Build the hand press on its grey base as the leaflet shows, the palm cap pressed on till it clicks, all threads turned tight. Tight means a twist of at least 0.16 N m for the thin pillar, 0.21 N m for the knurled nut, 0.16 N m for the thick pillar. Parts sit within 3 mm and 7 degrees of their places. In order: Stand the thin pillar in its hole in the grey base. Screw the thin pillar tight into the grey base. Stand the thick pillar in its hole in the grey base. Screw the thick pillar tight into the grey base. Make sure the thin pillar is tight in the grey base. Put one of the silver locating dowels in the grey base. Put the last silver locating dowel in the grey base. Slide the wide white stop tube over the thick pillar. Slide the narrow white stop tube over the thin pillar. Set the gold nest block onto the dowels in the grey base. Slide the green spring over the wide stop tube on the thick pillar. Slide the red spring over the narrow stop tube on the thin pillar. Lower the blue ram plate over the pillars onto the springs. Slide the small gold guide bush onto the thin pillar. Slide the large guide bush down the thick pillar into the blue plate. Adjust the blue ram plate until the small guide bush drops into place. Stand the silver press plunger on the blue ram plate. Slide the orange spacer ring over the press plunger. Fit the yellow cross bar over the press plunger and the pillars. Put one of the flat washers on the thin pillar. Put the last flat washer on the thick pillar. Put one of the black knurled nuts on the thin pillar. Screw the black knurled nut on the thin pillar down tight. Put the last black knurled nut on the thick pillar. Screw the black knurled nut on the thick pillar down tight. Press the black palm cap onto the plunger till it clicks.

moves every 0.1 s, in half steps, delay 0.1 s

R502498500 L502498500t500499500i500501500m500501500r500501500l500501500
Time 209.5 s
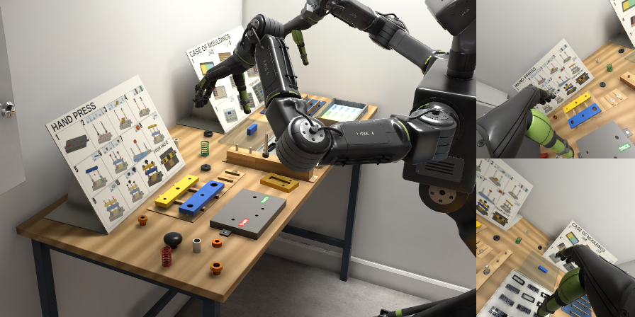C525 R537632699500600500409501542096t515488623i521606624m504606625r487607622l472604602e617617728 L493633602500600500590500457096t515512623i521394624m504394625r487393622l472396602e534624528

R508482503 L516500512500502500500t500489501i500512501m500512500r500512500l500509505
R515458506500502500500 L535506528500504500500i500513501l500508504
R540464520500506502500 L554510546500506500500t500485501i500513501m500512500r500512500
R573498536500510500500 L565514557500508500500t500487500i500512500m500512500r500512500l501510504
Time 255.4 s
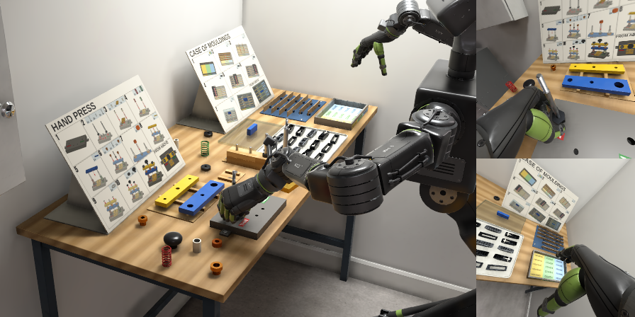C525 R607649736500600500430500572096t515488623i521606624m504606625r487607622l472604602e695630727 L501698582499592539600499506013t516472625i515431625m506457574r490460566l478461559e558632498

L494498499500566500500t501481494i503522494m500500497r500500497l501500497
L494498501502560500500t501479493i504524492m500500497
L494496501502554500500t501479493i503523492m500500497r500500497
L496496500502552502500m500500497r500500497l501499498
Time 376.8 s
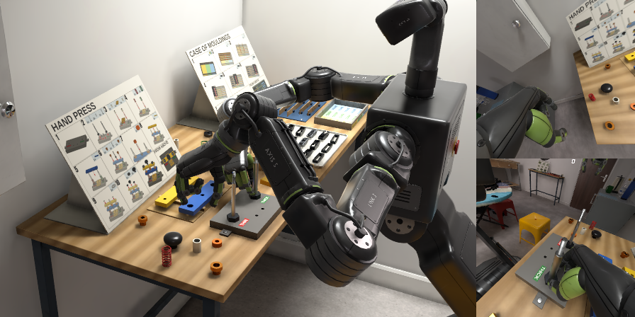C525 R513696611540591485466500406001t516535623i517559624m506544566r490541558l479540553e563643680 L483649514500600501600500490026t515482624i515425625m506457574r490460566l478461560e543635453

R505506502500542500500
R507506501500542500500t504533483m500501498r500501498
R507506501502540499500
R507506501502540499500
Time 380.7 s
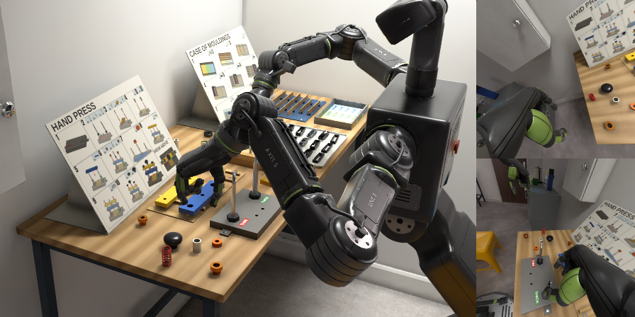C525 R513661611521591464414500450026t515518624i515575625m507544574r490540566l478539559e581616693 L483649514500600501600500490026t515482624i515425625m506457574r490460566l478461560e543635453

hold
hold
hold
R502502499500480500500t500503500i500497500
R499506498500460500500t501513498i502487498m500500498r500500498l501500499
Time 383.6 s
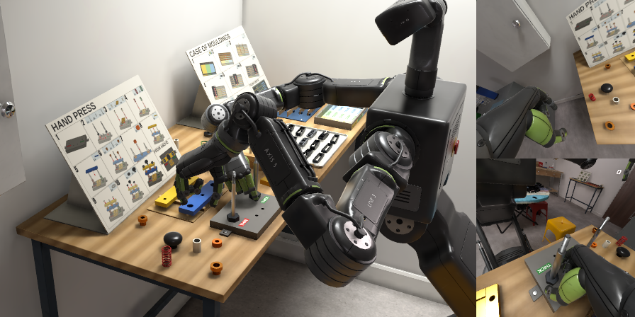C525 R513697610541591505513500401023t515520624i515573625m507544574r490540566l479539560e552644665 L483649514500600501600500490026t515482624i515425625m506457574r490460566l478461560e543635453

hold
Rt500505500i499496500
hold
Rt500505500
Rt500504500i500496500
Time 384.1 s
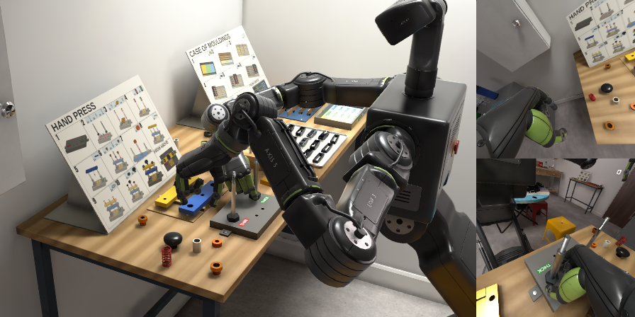C525 R513697610541591505513500401017t515525624i515570625m507544574r490540566l479539560e553644665 L483649514500600501600500490026t515482624i515425625m506457574r490460566l478461560e543635453

Rt500503500i500496500
Rt500503500i500496500
Rt500499500i500496500
Rt500507498i501493498m500500499
Rt502523492i504478492m500500497r500500497l500500498
Rt504537484i506466484l501500497
Rt505539482i507464482m500500497r500500497
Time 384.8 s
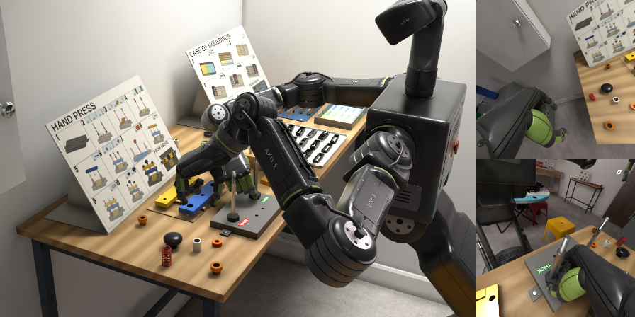C525 R513697610541591505513500401011t515528624i515565625m507544573r490540565l479539558e553644665 L483649514500600501600500490026t515482624i515425625m506457574r490460566l478461560e543635453

Ri507464481m500500497r500500497l501501497
R503498501500504500500i506463481m500500497r500500497
R503498501501512497500m500500497r500500497l500500498
R503498501499520498500m500500497r500500497l500500498
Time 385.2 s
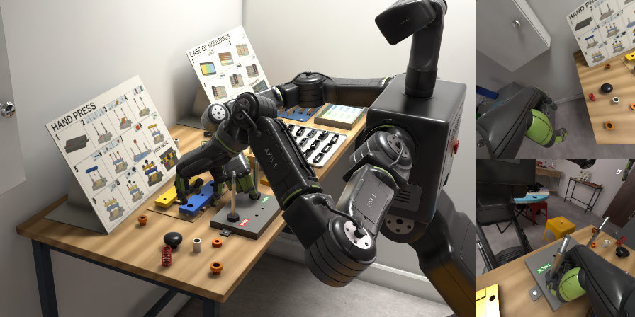C525 R513697610542591505511500401010t515530624i515565625m507544569r490540561l479540555e553644666 L483649514500600501600500490026t515482624i515425625m506457574r490460566l478461560e543635453

R503498501500522500500
R503498501500522500500m500500497r500501497l500501498
R501498502500522500500
R501500502498522501500t509537482m500500497l500501498
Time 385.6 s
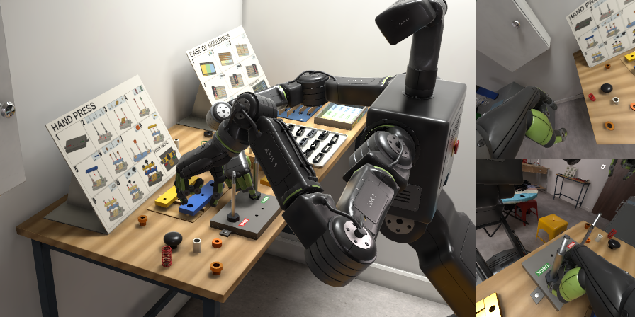C525 R513697610543590499495501400010t512530623i516565625m507544566r490540558l479540553e556644671 L483649514500600501600500490026t515482624i515425625m506457574r490460566l478461560e543635453

R501500502498522501500
R501500502498518501500t511538482m500501498r499501499l500501499
R500500500500514500500
R501504502500510500500t509537483i504468483r500502499
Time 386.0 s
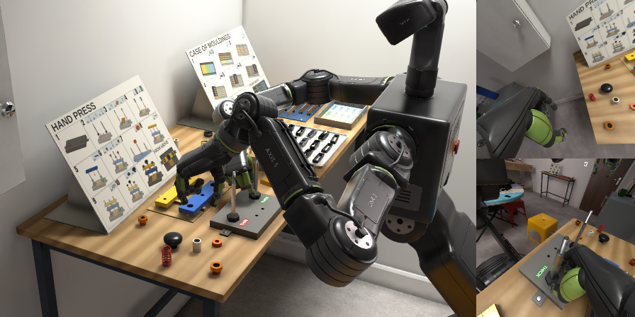C525 R513697611542590492482500402007t510531623i518561624m507545563r490541557l478542551e560645675 L483649514500600501600500490026t515482624i515425625m506457574r490460566l478461560e543635453

R501504502501508502500
R500504500501508502500
R502504499500508500500
R501504502500512500500
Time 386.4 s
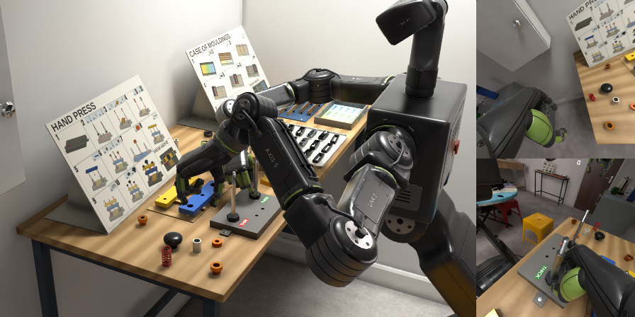C525 R513697611541590490476500403007t509531623i518560624m507545563r490543556l478542551e561645677 L483649514500600501600500490026t515482624i515425625m506457574r490460566l478461560e543635453

R501504502501516502500e515492517
R501504502501520502500
R501504502500522500500
R501506502500520500500
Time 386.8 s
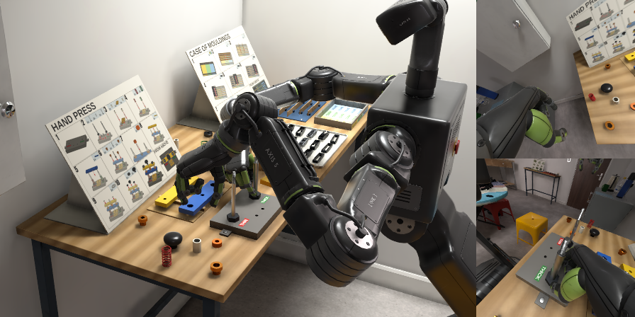C525 R513697611540590485465500406006t506532622i519561625m507545563r490543556l478542551e564644681 L483649514500600501600500490026t515482624i515425625m506457574r490460566l478461560e543635453

R498504501501514502500t514535484i503468482
R498504501501510502500
R498504501500508500500t516535484
R496504502500508500500
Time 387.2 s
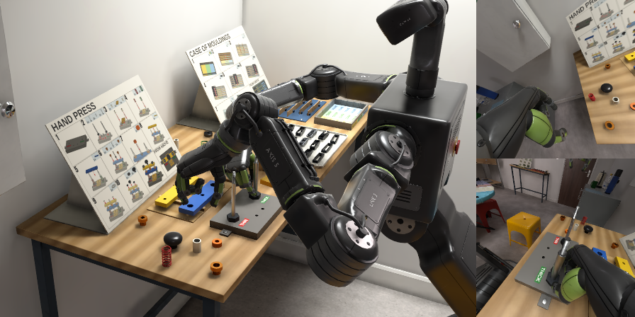C525 R514697611539590482457500410005t504533622i519561625m507545563r490543556l478542551e566643682 L483649514500600501600500490026t515482624i515425625m506457574r490460566l478461560e543635453

R496504502499510503500
R496504502499510503500t518534484
R500498500500498500500
hold
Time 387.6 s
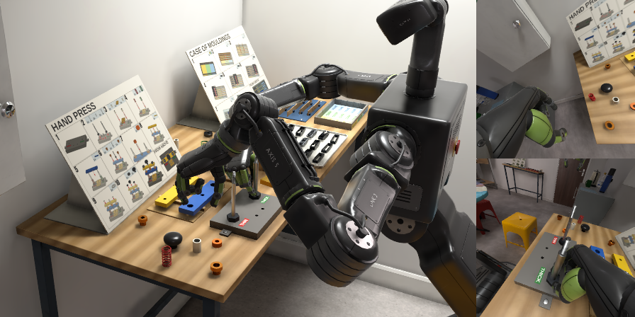C525 R514697611538590480453500412004t504533621i519561625m507545563r490543556l478542551e567643683 L483649514500600501600500490026t515482624i515425625m506457574r490460566l478461560e543635453

hold
R500500500t519533485i504467481
hold
R503498501500500500500
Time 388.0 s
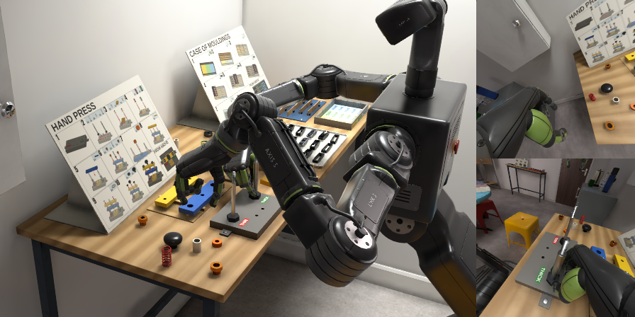C525 R514696611539590481455501410004t505534621i518561625m507545563r490543556l478542551e567643683 L483649514500600501600500490026t515482624i515425625m506457574r490460566l478461560e543635453

Rt514533485i504467481
hold
hold
R503498501500500500500
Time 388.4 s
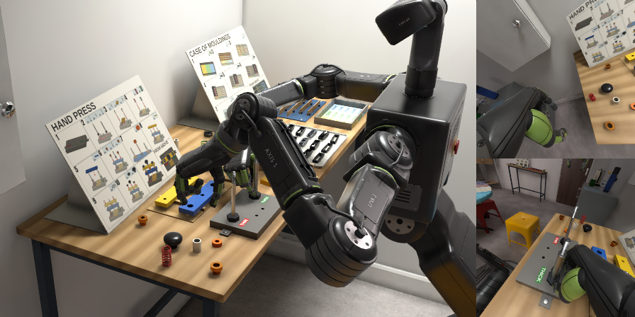C525 R514696611539590482456501410004t505534621i518562625m507545563r490543556l478542551e566643683 L483649514500600501600500490026t515482624i515425625m506457574r490460566l478461560e543635453

hold
hold
hold
Ri504466481
Rt513526489i503472485m500500502r499500501l500500501
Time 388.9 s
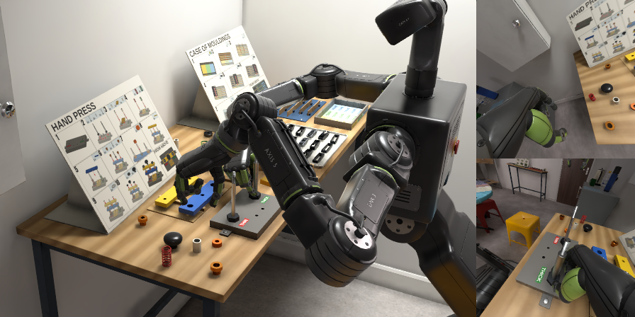C525 R514696611540590483456502410003t505535621i518562625m507545563r490543556l478542551e566643683 L483649514500600501600500490026t515482624i515425625m506457574r490460566l478461560e543635453

Rt511507498i501490495m500499506r500497503l500500503
Rt508486503i498509500m500499507r500498505l501497508
Rt508481504i498513501m499500506r500498508
Rt509478504i497515501m499500506
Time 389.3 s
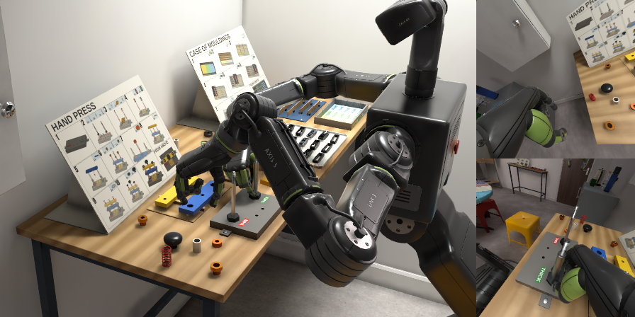C525 R514696611540590483456502410013t512528623i517568625m507544569r490540561l479539558e566643683 L483649514500600501600500490026t515482624i515425625m506457574r490460566l478461560e543635453

Rt505484502i498509501m500500505r500500504
Rt502496501i499502500r500500502l500500501
Rt500502500
R500492500
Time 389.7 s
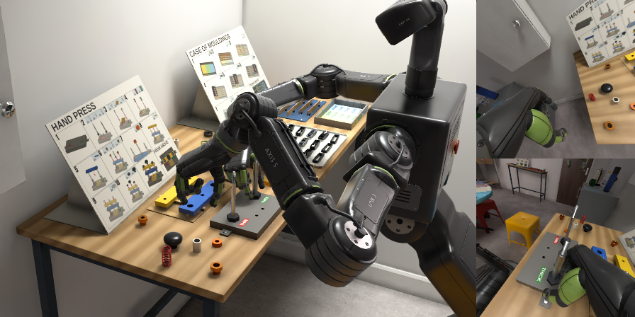C525 R514696611540590482456502410029t516516625i515576626m507544574r490540566l479539560e566643683 L483649514500600501600500490026t515482624i515425625m506457574r490460566l478461560e543635453

R498484501499502503500i500499500
R500470500t499501500
R503456501
R503436501
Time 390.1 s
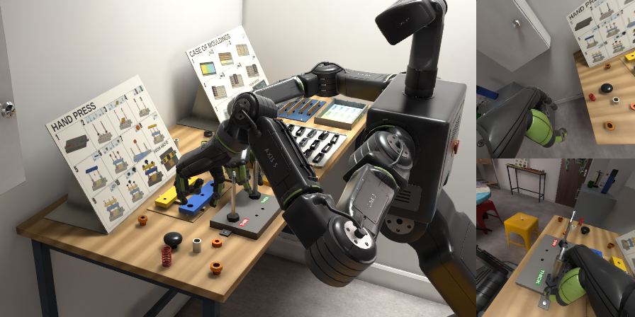C525 R514691611538590482455501411027t515518625i515576626m507544574r490540566l479539560e567641684 L483649514500600501600500490026t515482624i515425625m506457574r490460566l478461560e543635453

R503418501e500454504
R502402499
R503398501
R503408501
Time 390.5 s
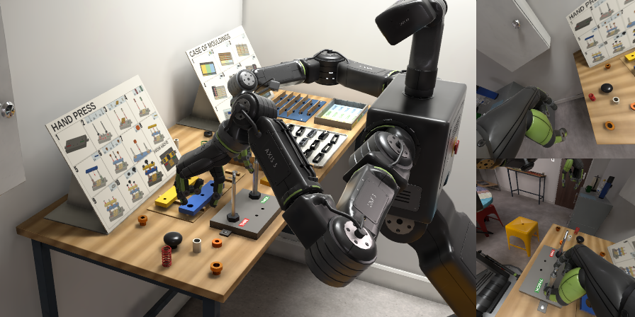C525 R514672611538591482455501411027t515518625i515576626m507544574r490540566l479539560e567631684 L483649514500600501600500490026t515482624i515425625m506457574r490460566l478461560e543635453

R503426501
R503454501e498474496
R503480501
hold
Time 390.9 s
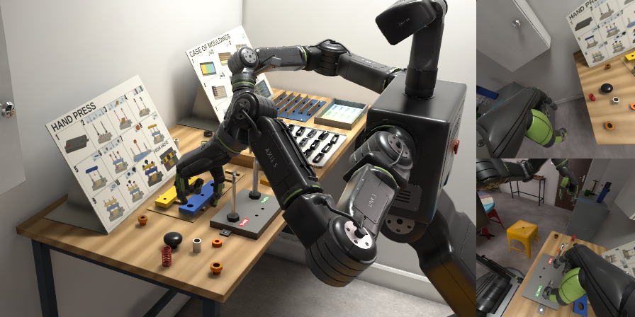C525 R514661611538590482455501411027t515518625i515576626m507544574r490540566l479539560e567625684 L483649514500600501600500490026t515482624i515425625m506457574r490460566l478461560e543635453

hold
R508470507500504500500 L510502531504508500500t500498500i500502500
R516446519501510502500 L518504562511516499500t500493499i500507499m500500499l501500499
R537452553503530505500 L524506588514522498500t500499500i500501500m499500500l501500500
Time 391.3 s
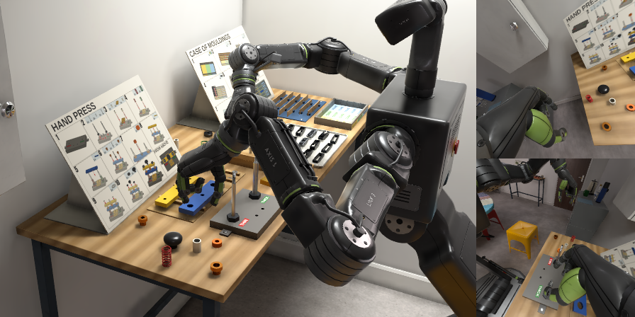C525 R515656612538591481452501412027t515518625i515576626m507544574r490540566l479539560e569623686 L484650521501600504599500484023t515480624i515427625m506457574r490460566l478461560e541634453

R557476583506548508500e620472576 L528510602516524497500t500490498i501510498m500500498r500500499l500500499
R570490600507558510500 L531510612518526496500t500502500i500498500m500500501r500500501l500501500
R571492599508558512500 L531510612518528496500l500501500
R571492597511558508500 L527512609517528494500i499495501m500500501r500500501l500500501
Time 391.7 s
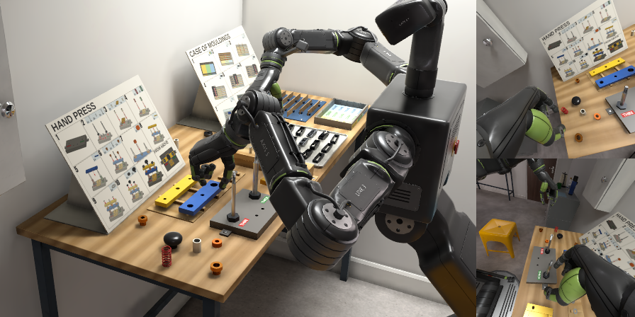C525 R527652632522594474422500437026t515518625i515576626m507544574r490540566l479539560e598619701 L491653544506599515594500466019t515477624i515429625m506457574r490460566l479461559e533629458

R568492596512556506500 L525514608519528493500
R567492594512556503500 L525514608518528491500e446470541
R567492594512558503500 L525514608518526491500e445468548
R568494596514558502500 L522518607518528491500e445472553
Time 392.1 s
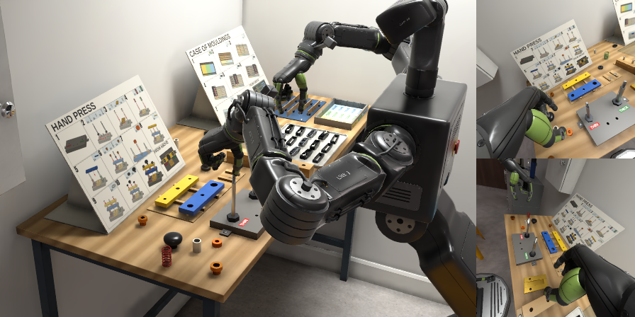C525 R541651653507597476403501476026t515518625i515576626m507544574r490540566l479539560e628622704 L497656567517595525585499447023t515479624i515427625m506457574r490460566l478461560e521622466

R565494595513556500500 L520530599517528490500
R565492595514556498500 L515564568
R564494593514558498500 L505596533
R564494593514558496500 L500612509503500501500
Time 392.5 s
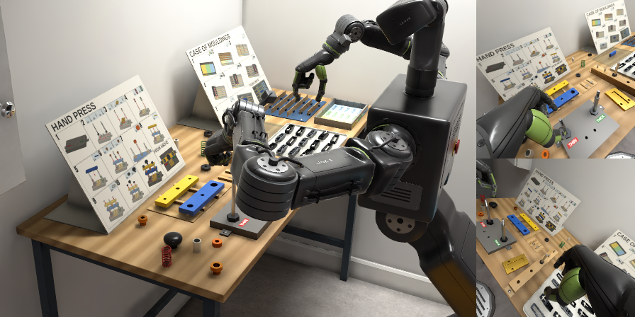C525 R554650674498599485402501519026t515518625i515576626m507544574r490540566l479539560e648629699 L501669583525592529577499437023t515479624i515427625m506457574r490460566l478461560e512622476

R564492593514558493500 L497612499
R563492594514558491500 L496590497
R559492592514556491500 L496562497
R551494580512548492500e515514490 L499534498e495508503
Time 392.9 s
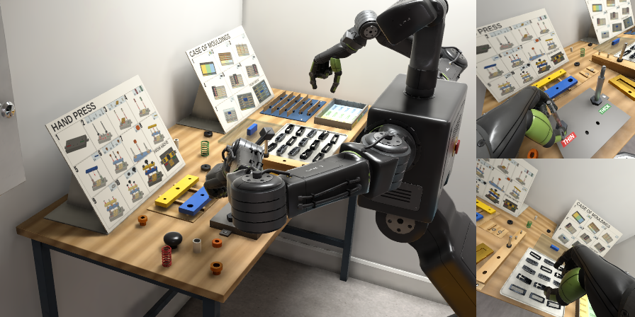C525 R568649694497600495418501558026t515518625i515576626m507544574r490540566l479539560e658633695 L501688583525592530577500436023t515479624i515427625m506457574r490460566l478461560e510630477

R541496563508538494500 L499516498
R521496534505520496500
R507498510
R500498500501500497500
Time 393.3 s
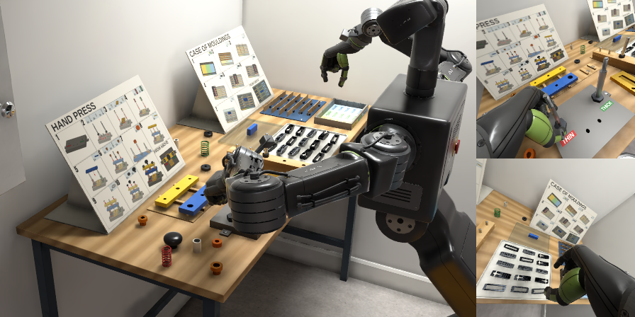C525 R573649703499600499430500571026t515518625i515576626m507544574r490540566l479539560e660635694 L501690583525592530577500437023t515479624i515427625m506457574r490460566l478461560e510630477

R499498498
hold
hold
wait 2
R496498497 L501498497
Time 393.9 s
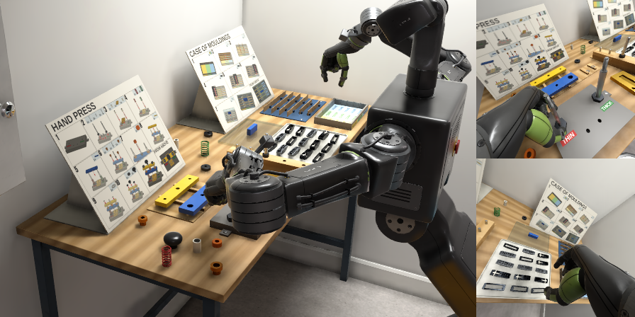C525 R573649703500600499430501571026t515518625i515576626m507544574r490540566l479539560e659634694 L500690583525592530577500437023t515479624i515427625m506457574r490460566l478461560e510630477

L500498496
hold
R499498498
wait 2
L500514496
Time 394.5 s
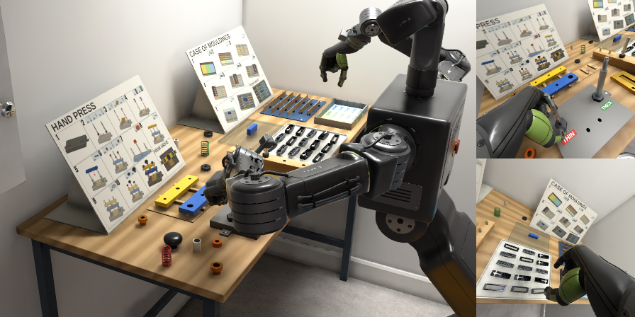C525 R573649703500600499430501571026t515518625i515576626m507544574r490540566l479539560e659634695 L501690583525592530577500437023t515479624i515427625m506457574r490460566l478461560e511630477

L501528493
L501534493
L498530496
L499518498
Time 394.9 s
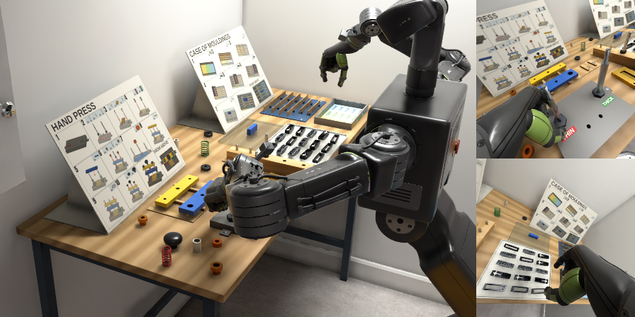C525 R573649703500600499430501571026t515518625i515576626m507544574r490540566l479539560e659634695 L501696582525592530577500437023t515479624i515427625m506457574r490460566l478461560e511633477

L500506500
hold
hold
Lt500495500i500505500
hold
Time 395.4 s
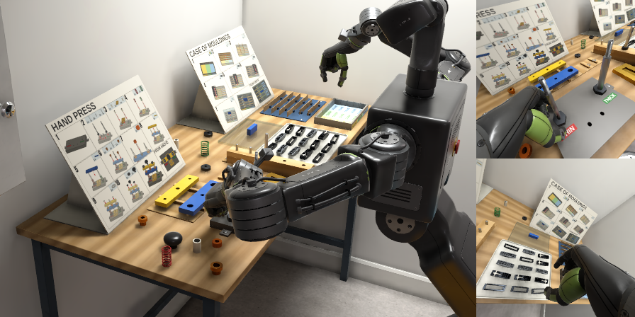C525 R573649703500600499430501571026t515518625i515576626m507544574r490540566l479539560e659634695 L501698582525592530577500437022t515479624i515427625m506457574r490460566l478461560e510633477

Li500505500
Lt500497500i500505500
Lt500497500i500505500
Li500501500
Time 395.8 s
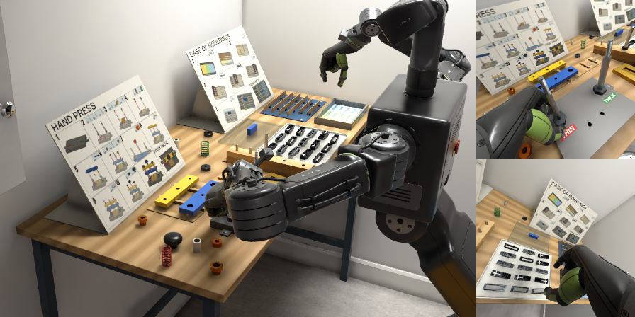C525 R573649703500600499430501571026t515518625i515576626m507544574r490540566l479539560e659634695 L501698582525592530577500437014t515474624i515432626m506457574r490460566l478461560e510633477

Lt500497501
Lt500494499i501509498r500500499l500500499
Lt502478493i504525491m500500497r500500497l501500497
Lt504465484i507538482
Lt505462481i508540479m500500497r500500497l501499497
Li508540479m500500497r500500497l501500497
Lm500500497r500500497
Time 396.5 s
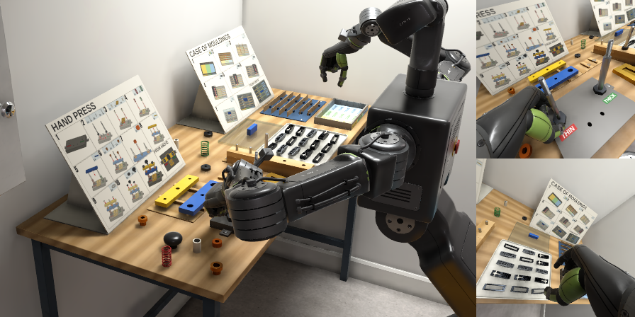C525 R573649703500600499430501571026t515518625i515576626m507544574r490540566l479539560e659634695 L501698582525592530577500437010t516470624i515435625m506457571r490460563l479460557e510633477

L499498498501508502500t504463482m500500497r500500497l500500498
L497498499501516502500m500500497r500500497l500500498
L497498499500520500500
L498498501500520500500m500500497r500499497l500499498
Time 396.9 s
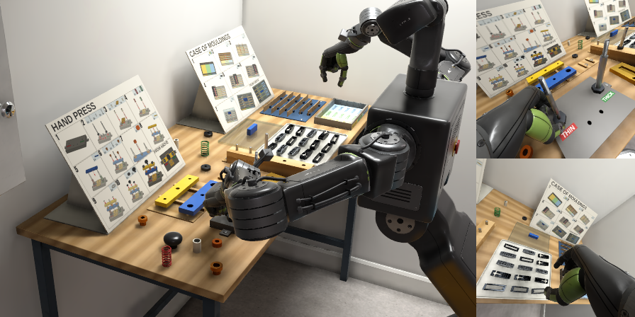C525 R573649703500600499430501571026t515518625i515576626m507544574r490540566l479539560e659634695 L500698582527592528572500431009t517470624i515435625m507457567r490460559l479461554e510632477

L498498501500520500500
L498498501500520500500e494482507
L501498502500520500500t500463482m500499498r499499499l500499499
L503502501498522501500t501467483i508537480
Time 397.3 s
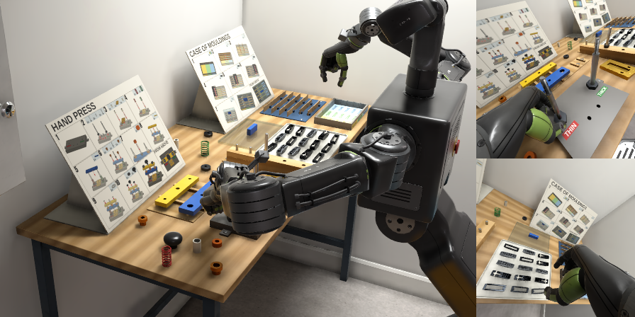C525 R573648703500600499430500571026t515518625i515576626m507544574r490540566l479539560e659634694 L500697582530592524562500421001t520465622i516441624m507457564r490459557l479460552e509629479

L502504499500522500500
L504504498500520500500i507534481m500499499r500498499l500499499
L504504498499516498500
L499498498500500500500
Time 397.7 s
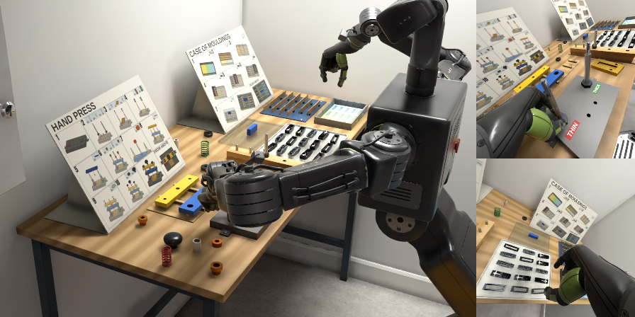C525 R573649703500600499430501571026t515518625i515576626m507544574r490540566l479539560e659634694 L499697582532592521551501414002t521466623i516442624m507455563r490458556l478458551e508628480

hold
hold
hold
hold
